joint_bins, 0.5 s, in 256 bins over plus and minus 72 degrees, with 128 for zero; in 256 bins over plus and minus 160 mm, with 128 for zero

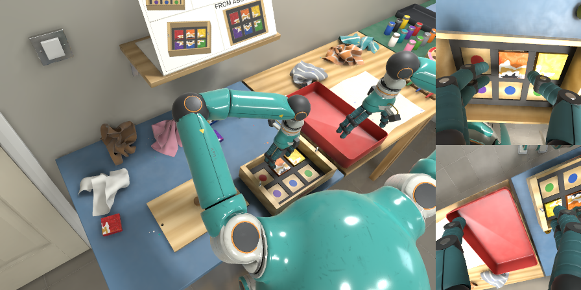R joints 152 99 -82 128 127 -104 -25, 351 -264 196, 0 0 -100, 0 100 0, 126, tips 0 -75 146, 12 74 147, -12 74 147. L joints 141 43 -85 113 -69 81 27, 382 -23 70, -1 0 -100, 33 -94 0, 57, tips 0 38 146, 12 -37 147, -12 -37 147. Torso joints 312. Base. Camera -121 359 862, 60 -19 -78, -26 -97 3

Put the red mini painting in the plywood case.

128 128 128 128 128 128 128 255 128 128 128 128 128 128 128 128 128 130 141 133 134 134 134 123 117 128 128 128 128 128 128 128 128 128 128 128 128 128
